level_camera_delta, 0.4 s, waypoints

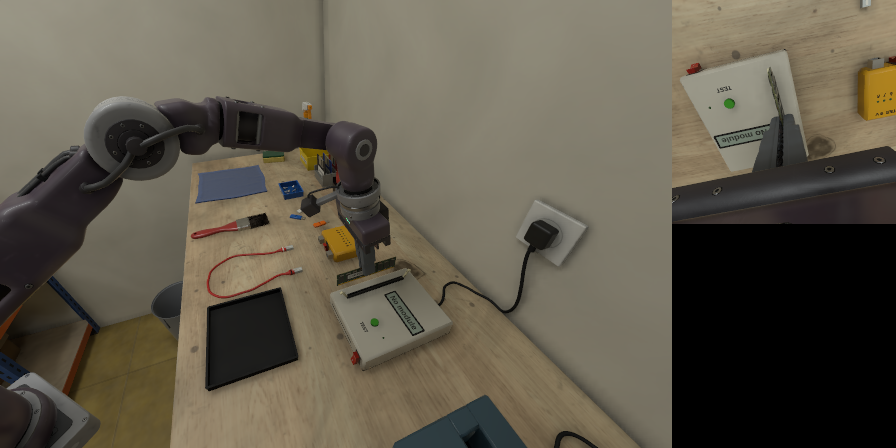R 62 387 378, 15 99 6, -38 0 92, 3. Camera 501, 0 60 80, 100 0 0

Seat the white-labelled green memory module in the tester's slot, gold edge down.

R524510502500500499497
